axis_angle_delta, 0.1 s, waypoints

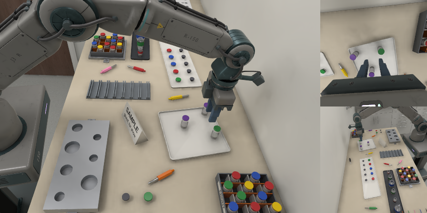R 690 -87 87, 0 1 -100, -17 -99 -1, 30. Camera 404 -495 587, 20 66 -72, 97 -22 7

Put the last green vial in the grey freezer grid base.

position: 1.1 -2.0 -0.4; rotation: -0.65 0.13 -0.75 0.4
